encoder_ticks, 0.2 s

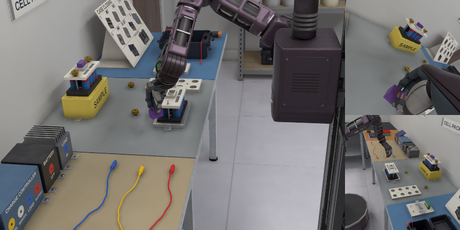R joints 124 11 -135 113 84 -73 141, 479 -72 897, 0 0 -100, 69 -72 0, 13, tips 13 26 104, 20 53 105, 5 52 105, -8 33 50, -18 33 45. Torso joints 579. Base. Camera 158 1213 1562, 18 -87 -46, -98 -18 -5
3459,2170,514,3332,2998,1220,3653,13,13,26,104,20,53,105,5,52,105,-8,33,50,-18,33,45,579,0,0,2048

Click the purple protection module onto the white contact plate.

3514,2266,470,3421,2907,1282,3566,0,20,67,77,17,29,94,3,30,93,-8,33,49,-18,34,44,579,0,0,2048
